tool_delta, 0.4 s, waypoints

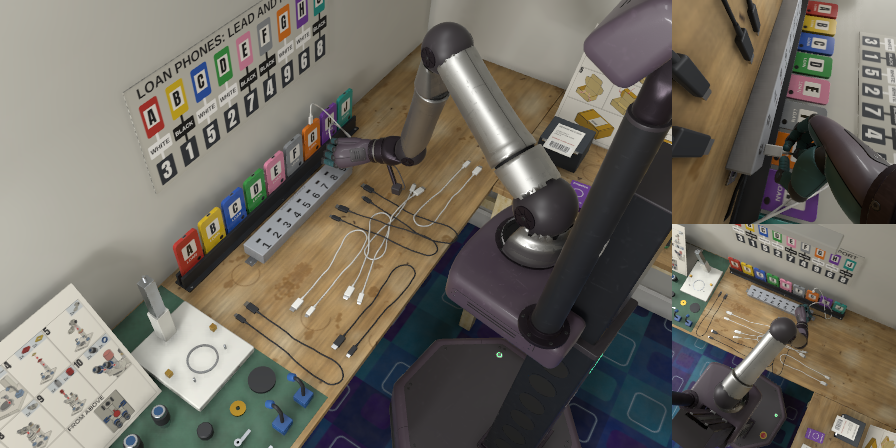R -6 1104 1185, -44 49 75, -89 -11 -45, 0, tips 16 36 105, 19 56 107, 7 43 70, -10 41 62, -21 40 56. Base. Camera 1168, 0 76 65, 100 0 0

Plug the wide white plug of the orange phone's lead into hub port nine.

R500498499501500499500t502506497i502492496m500501496r500501497l500501498 B500500500
